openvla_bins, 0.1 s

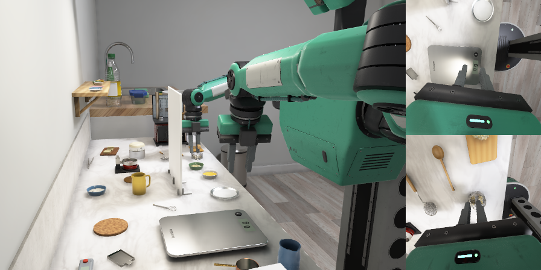R -33 60 1350, 3 99 10, 97 -5 25, 14. L 84 71 775, -5 88 47, 99 -1 12, 30. Base. Camera 405, 1 -97 -23

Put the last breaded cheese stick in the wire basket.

128 125 127 128 128 128 33 128 128 128 128 128 128 70 128 128 128
